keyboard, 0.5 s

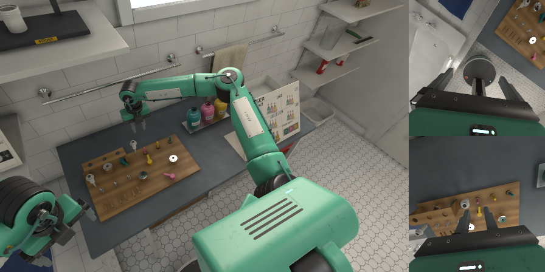R -231 780 656, 1 100 0, 86 0 52, 33. L -270 585 144, 0 100 0, 54 0 84, 110. Base. Camera 957, 6 78 63, 100 -8 0

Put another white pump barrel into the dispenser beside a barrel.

R> a28 f40 s21 q2
